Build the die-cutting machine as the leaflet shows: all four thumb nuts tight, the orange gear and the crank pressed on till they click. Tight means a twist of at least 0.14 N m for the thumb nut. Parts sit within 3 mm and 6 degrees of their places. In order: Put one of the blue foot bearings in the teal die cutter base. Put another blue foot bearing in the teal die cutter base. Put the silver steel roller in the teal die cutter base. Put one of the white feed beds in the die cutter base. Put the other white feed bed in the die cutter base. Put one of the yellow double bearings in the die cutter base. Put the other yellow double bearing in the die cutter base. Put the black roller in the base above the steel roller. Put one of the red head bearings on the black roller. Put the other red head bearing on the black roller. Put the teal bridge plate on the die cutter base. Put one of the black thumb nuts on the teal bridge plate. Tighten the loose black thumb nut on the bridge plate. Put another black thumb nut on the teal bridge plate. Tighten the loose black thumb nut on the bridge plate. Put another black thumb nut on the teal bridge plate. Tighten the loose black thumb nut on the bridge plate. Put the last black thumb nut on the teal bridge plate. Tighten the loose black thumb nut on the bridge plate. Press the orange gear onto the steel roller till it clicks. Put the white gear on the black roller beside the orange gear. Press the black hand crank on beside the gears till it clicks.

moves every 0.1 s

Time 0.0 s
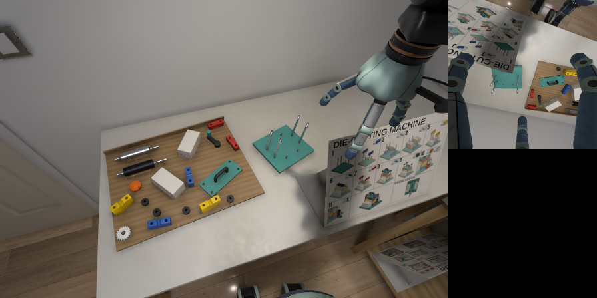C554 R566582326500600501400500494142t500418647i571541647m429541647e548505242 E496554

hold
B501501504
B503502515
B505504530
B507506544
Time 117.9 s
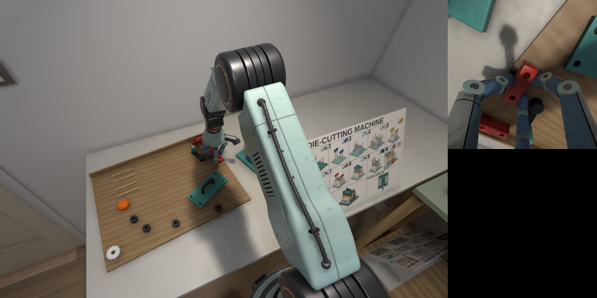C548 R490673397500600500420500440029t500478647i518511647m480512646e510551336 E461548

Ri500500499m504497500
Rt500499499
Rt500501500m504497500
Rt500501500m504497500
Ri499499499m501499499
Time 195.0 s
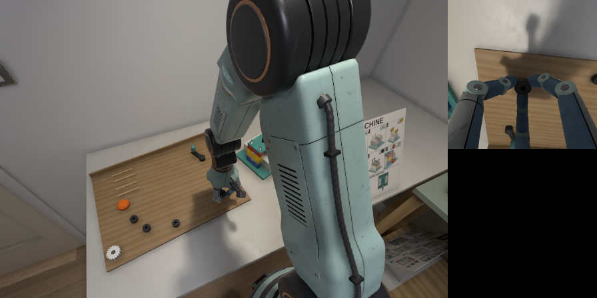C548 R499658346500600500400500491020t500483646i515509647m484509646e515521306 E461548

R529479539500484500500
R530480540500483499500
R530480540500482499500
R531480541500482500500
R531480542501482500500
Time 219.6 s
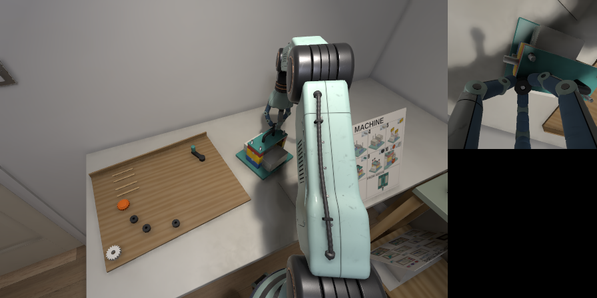C548 R551646414498599487406494466020t500482646i517508646m486509646e542553343 E461548

R500500500499555492500
R500500500499556492500
R500501500499555492500
R500501500499555492500
R500500500499555492500i487499495m509493496
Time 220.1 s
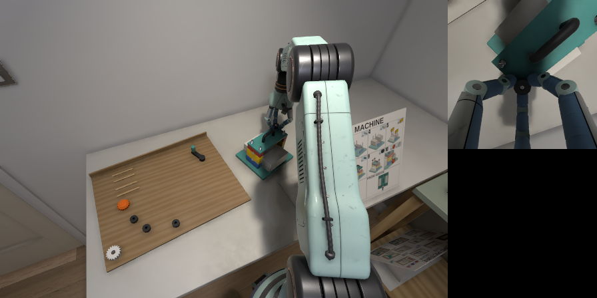C548 R551646414498599487423507563020t500481646i517508646m485509646e542553343 E461548

R500500500499555492500
R500501500498555492500
R500501500498555492500
R500501500499556492500
R500501500499556492500
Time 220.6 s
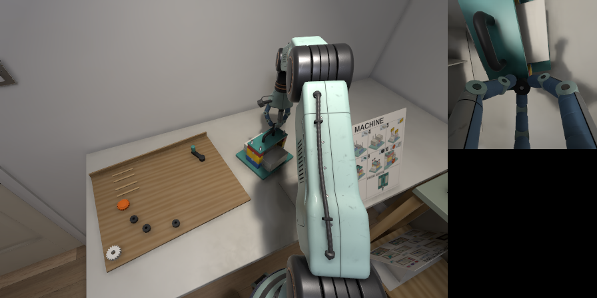C548 R551646414498599486517514597020t500481646i515508645m484508647e542553343 E461548

R501501500499555492500t500509496i489499496m511494495
R501501500499555492500
R501501500499555492500
R501501500499555492500
R501501499499555492500
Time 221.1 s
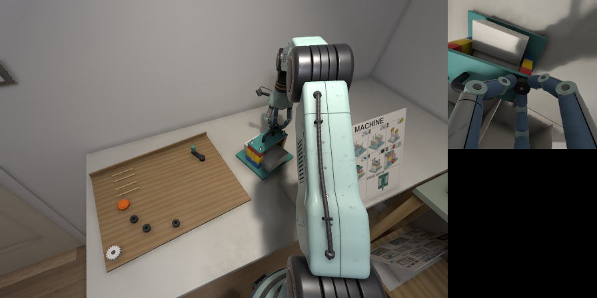C548 R551647415498599486594507534020t500482646i514509645m483508647e542553343 E461548

R500501499499556492500i491498497m512493494
R500501499499555493500
R500501499499554493500
R500501499498555492500
R500501499498556492500
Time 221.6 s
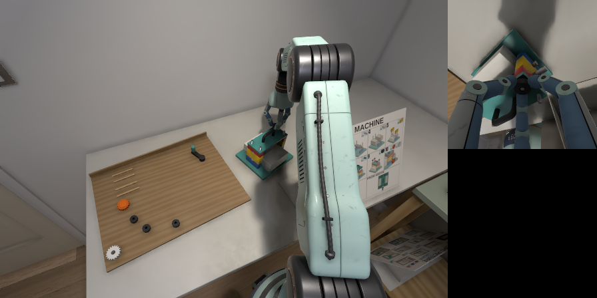C548 R551647415497599487577493436020t500483646i515509646m484509647e542553343 E461548

R500501499499555492500t500506498i493498498m510494495
R500501499499555492500t500502499i497499499m503498498
R500501499498551493500t500499500i501500500m499500500
R500501499499532496500t500497500i502502499m497501500
Rt500497500
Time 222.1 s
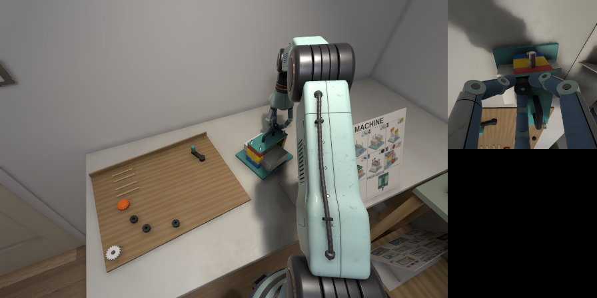C548 R552647414497599487506487401024t500480646i517510646m482510647e542553343 E461548

hold
hold
R500497501500476503500t500501500
R500494502501452506500t500501500
R500494501501443508500t500500501i500500501m499501500
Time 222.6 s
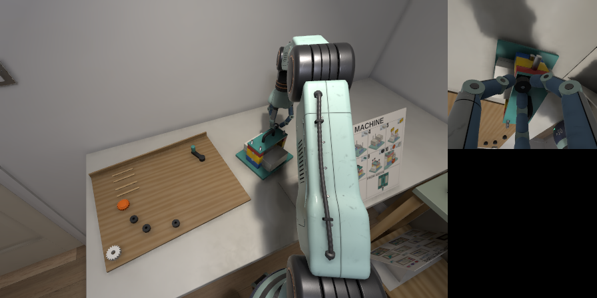C548 R551645415498599487550490414026t500480646i518511645m481511647e542553343 E461548

R500496500501442508500t500499500i501500501m499501499
R500498500501441509500t500498500m500501499
R500499500501441509500t500499500
R501500500501442508500t500499501
R500500500501443508500
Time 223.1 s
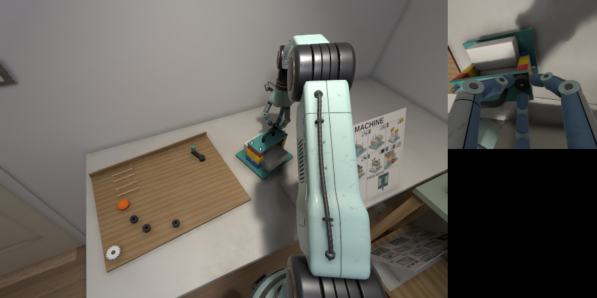C548 R552644415498599486600503506028t500478647i518511646m481512646e542552343 E461548

R500500500501441509500i501500500
R500500500501442509500
R500500500501442508500
R500500500501441508500
R500500500501442508500
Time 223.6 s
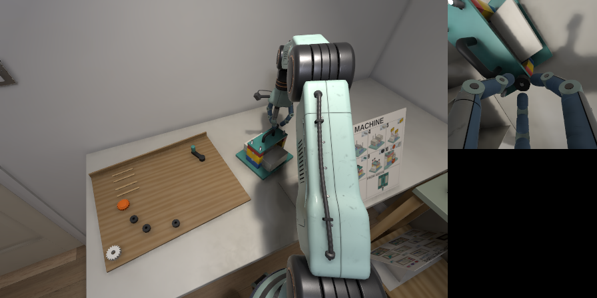C548 R552644415498599486539514591029t500478647i519511646m481512646e542553343 E461548

R500500501501442508500
R500500500501442508500
R500501500500441509500
R500502500500442509500
R500504500501442508500t500506499i497498500m504497500
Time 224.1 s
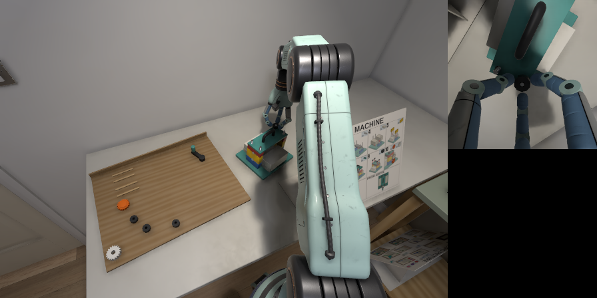C548 R552645415498599486435509575029t500478647i519511646m481511646e542553343 E461548

R500505499501442508500
R499505499501446508500t500505500i497498500m504497500
R499504500501466505500t500499500i501501500m504498500
R500502500500488502500t500503499i497499499m504499499
R500501499500498500500t500506497i493496497m508497496
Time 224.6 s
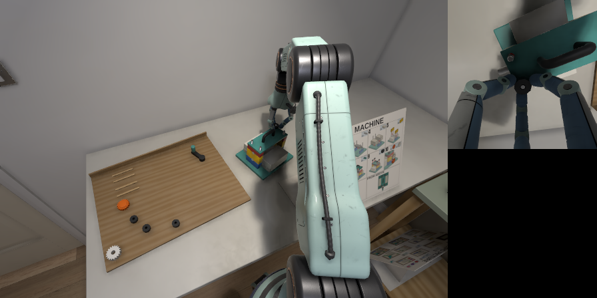C548 R552647415498599486402501522022t500481647i517510646m484508647e542553343 E461548

Rt500510496i489493495m511495494
Rm512496494
R499500499500504500500
R499500499499520497500
R500500499499538494500
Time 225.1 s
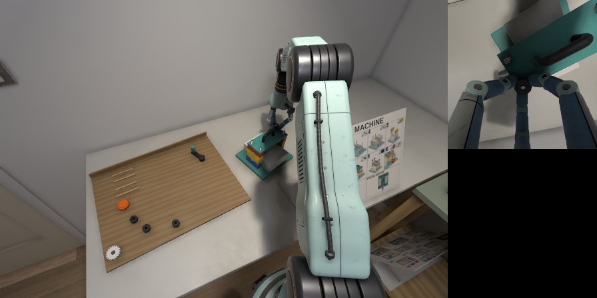C548 R551647414498599486409504541020t500483646i517509646m485509646e542553343 E461548

R499500499499547493500m511495495
R499500499499550493500
R499500499499550493500
R499500499499549493500
R499500500499549493500i490496496m510494495
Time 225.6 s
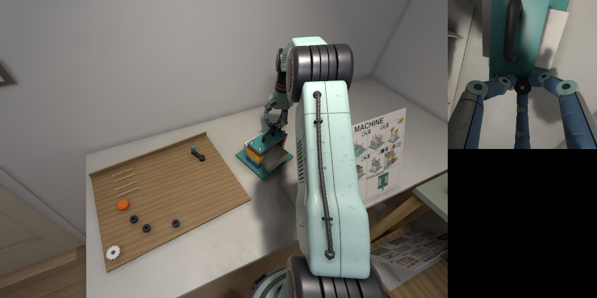C548 R552647414498599486477513597020t500482647i517508646m485509646e542553343 E461548

R499500500499549493500
R499500500499549493500
R499500500499546494500
R499500500500529496500
R499500500500511498500
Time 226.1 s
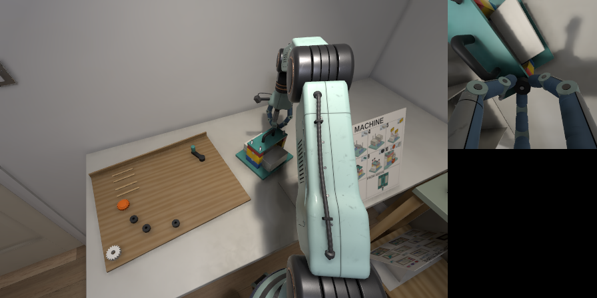C548 R551647414498599486547513587020t500482647i516509645m484508646e542553343 E461548

hold
hold
R499500501500508499500t500511495i490495496m513493493
R499500501500515498500t500516491i483491491m520490488
R499500500499518497500t500517491i482491491m521489487
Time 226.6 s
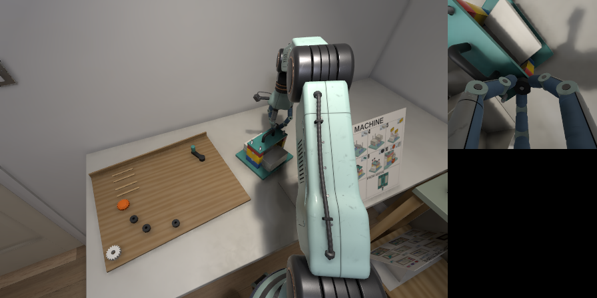C548 R551647414497599486559513579019t500483646i515509645m484508646e542553343 E461548

R500500500499518497500
R500500501499518497500i482490490
R500500501500519497500
R499500501500519497500
R499500501499518497500
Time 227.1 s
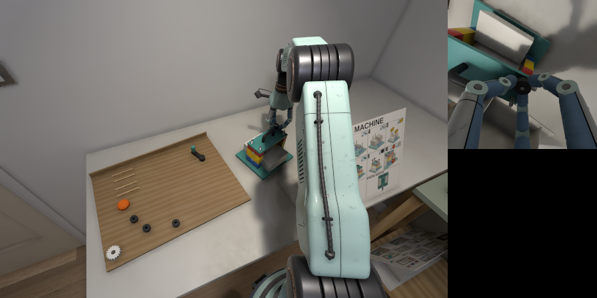C548 R551647414498599486583510555019t500483646i516508645m486509646e542553343 E461548

R500500501499518498500
R500500501500518498500i481493491m519487487
R500500501500514498500
R500500502500509498500
R500500502499507498500i479495490m517485487
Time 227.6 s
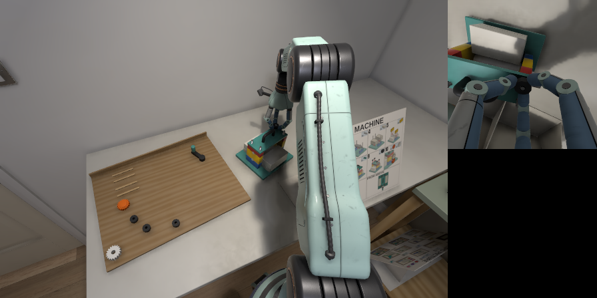C548 R551647414497599486594507534019t500483646i517506645m487510646e542553343 E461548

R500500502499507499500
R500500502500507499500
R500500501500507499500t500517491i479497491m517483486
R501500501500506499500
R501500500500506499500i481498492m518481485
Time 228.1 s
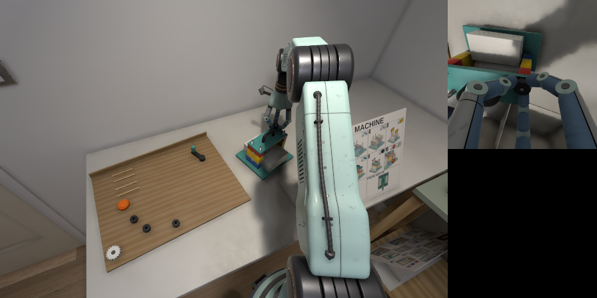C548 R551647414497599486597506522018t500483646i515505644m485511646e542553343 E461548

R501500500500507499500
R501500500499507499500i481500493m518480485
R500500500499506499500
R500500500500507499500i480502493
R501500499500511498500m517479485
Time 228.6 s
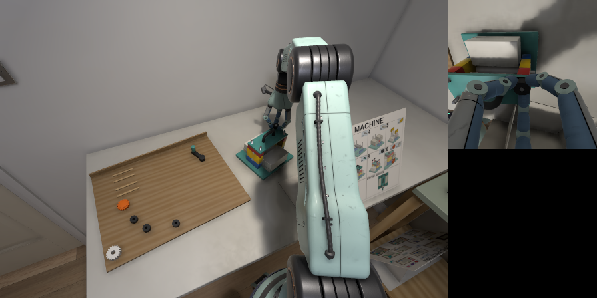C548 R551647415497599486599504510018t500483646i516505645m486511646e542553343 E461548

R501500499499515498500
R500500500500499500500i480504492m516478485
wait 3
Ri481504493m517478484
Rt500514493i484503494m516481487
Rt500506497i494500498m507492496
R500499499t500499500i501500500m500501500
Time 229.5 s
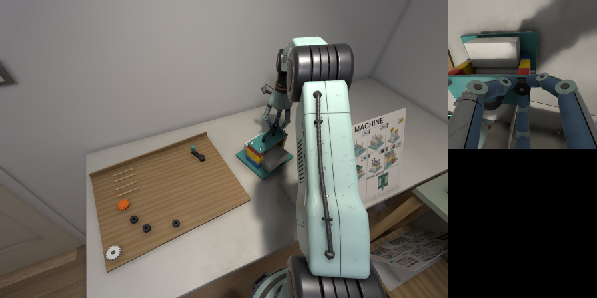C548 R551647415497599487600504509019t500483646i516505645m484511647e542553343 E461548

Rt500497500i502502500m498501500
R500499500i501502500
hold
Rm499500500
hold
R500493500
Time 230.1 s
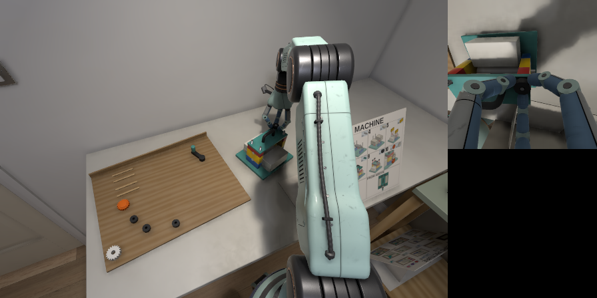C548 R551646414497599486600504508024t500480646i518507645m482511647e542553343 E461548

R500484500
R499471499500499500500
R497462497500498500500t500499500i500501500
R488470488501494501500t500498501i501502501m499500500
R477485478501489502500t500495501i504504502m496501500
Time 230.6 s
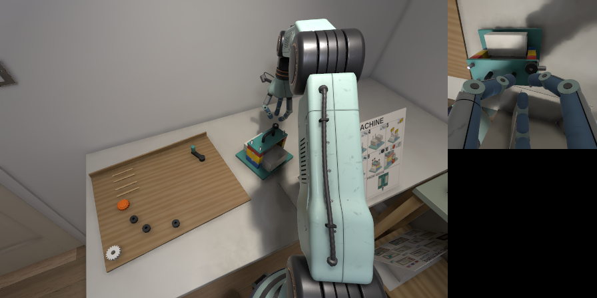C548 R547632411497599488599505515026t500479646i518508645m481511647e540545338 E461548

R469500470501485502500t500495501i505504502m496502500
R464509465501482502500t500496500i504504501
R462512463502480502500
R461512462502480502500t500499500m499500500
R461512463501481502500
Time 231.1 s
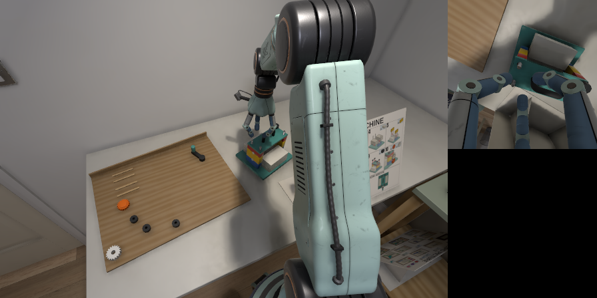C548 R528637392498600490588506548036t500474647i522513647m478513647e530531325 E461548

R461513463501481502500
R461513462501480502500
R462512462502480502500
R462512463502481502500
R461513463501481502500
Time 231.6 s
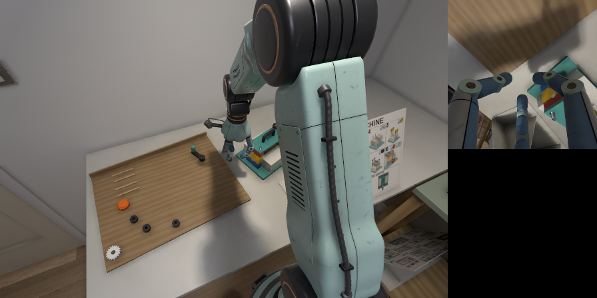C548 R506644372499600493564506576036t500474647i522513647m477513647e521524314 E461548

R461513463501481501500
R461513462501480501500
R462513462501480502500
R462512463501481502500
R462512463501481501500
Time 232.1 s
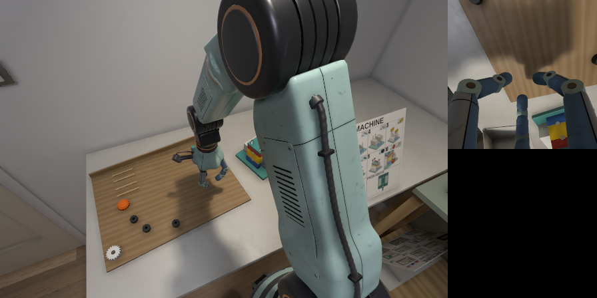C548 R485652351500600496532504595036t500474647i522513647m477513647e513522306 E461548

R462513463501481501500
R461513463501480501500
R462513463502480501500
R464512465501482501500
R467511468501484501500
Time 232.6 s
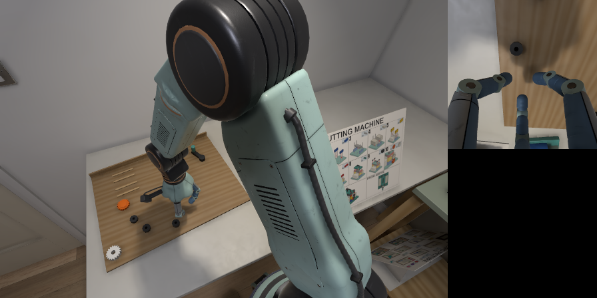C548 R464658332500600499496501600036t500474647i522513647m477513647e502524301 E461548

R475508477501487501500
R483506484500491500500
R492503492499496500500
R497501497
R500500500500500501500
